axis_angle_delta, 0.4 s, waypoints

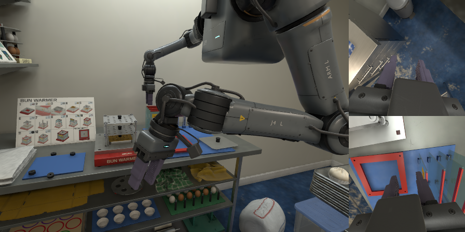R 293 -585 259, 0 0 -100, 27 -96 0, 38. L 296 224 217, 34 0 -94, -68 -70 -25, 42. Base. Camera 278 633 482, -12 -96 -25, -99 11 5

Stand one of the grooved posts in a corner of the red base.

right position: -9.7 -10.8 0.3; rotation: -0.02 0.02 -1.00 3.2
left position: 0.0 0.0 0.0
base: 0.0 0.0 0.0
